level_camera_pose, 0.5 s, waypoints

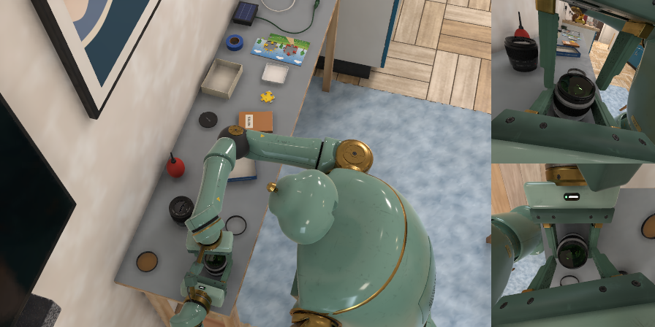R -164 1441 566, 0 100 0, -100 0 9, 66. L -162 1481 570, 29 27 92, 95 1 -31, 63. Base. Camera 2315, -5 86 51, 100 6 0
R459860391500600500400500509066 L460870392529527592595501469063 B500500500

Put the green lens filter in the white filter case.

R459860391501600500400501508050 L460871393529527592595501469046
